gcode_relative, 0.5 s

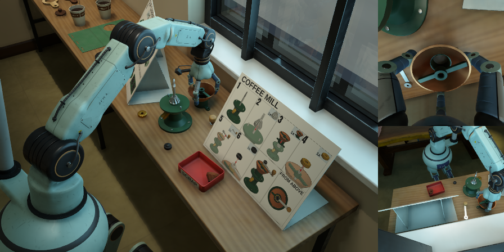R 613 40 57, 1 0 -100, 92 40 1, 94, tips 0 -61 147, 44 25 147, -46 26 147. Camera -315 -752 988, 54 50 -67, 68 -74 -1

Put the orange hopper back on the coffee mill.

G91 G1 X-0.1 Y-0.1 Z14.5 A0.0 B0.0 C0.0 S74.4
M100 (thumb) 0.0 3.6 0.0
M100 (index) -4.5 -2.4 -0.5
M100 (middle) 4.7 -2.1 -0.1
